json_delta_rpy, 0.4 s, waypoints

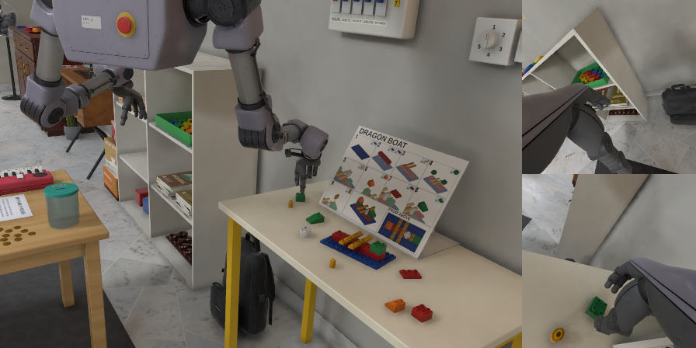R 574 -244 53, 0 0 -100, 90 43 0, 52, tips 15 14 124, 24 80 125, 5 80 125, -11 40 66, -27 38 59. L 487 386 219, 0 0 -100, -100 0 0, 96, tips 15 12 123, 26 -105 124, 5 -106 125, -16 -106 122, -40 -102 103. Base. Camera -895 -684 647, 87 35 -34, 39 -92 5

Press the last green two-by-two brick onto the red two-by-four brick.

{"right": {"position": {"x": -1.9, "y": -0.7, "z": -9.2}, "grip": 0.49, "thumb": {"thumb_x": 0.0, "thumb_y": 3.5, "thumb_z": 0.0}, "index": {"index_x": 0.0, "index_y": -3.5, "index_z": 0.0}, "middle": {"middle_x": 0.0, "middle_y": -3.5, "middle_z": 0.0}, "ring": {"ring_x": -0.2, "ring_y": 0.5, "ring_z": -0.1}, "little": {"little_x": -0.4, "little_y": 0.3, "little_z": 0.0}}, "left": {"position": {"x": 0.0, "y": 0.0, "z": 0.1}}, "base": {"forward": 0.0, "left": -0.1, "turn_left": 0.0}}
